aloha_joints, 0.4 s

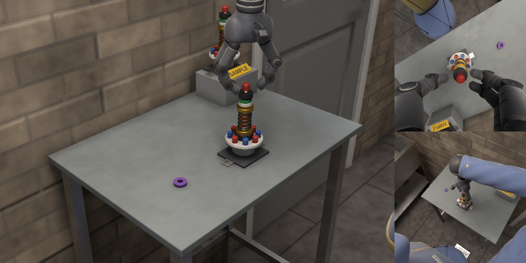R joints 125 19 -105 121 -70 27 138, 570 46 195, 1 0 -100, 58 81 0, 44, tips 0 -36 172, 15 30 172, -15 30 173. Torso joints 591. Camera -57 929 686, 58 -65 -50, -75 -66 -1
[2.180, 0.330, -1.827, 2.105, -1.227, 0.466, 2.403, 0.29, 0.000, -0.036, 0.172, 0.015, 0.030, 0.172, -0.015, 0.030, 0.173, 0.591]

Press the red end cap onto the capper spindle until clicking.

[2.179, 0.330, -1.827, 2.104, -1.227, 0.466, 2.403, 0.58, 0.000, -0.056, 0.176, 0.015, 0.055, 0.178, -0.015, 0.055, 0.179, 0.591]
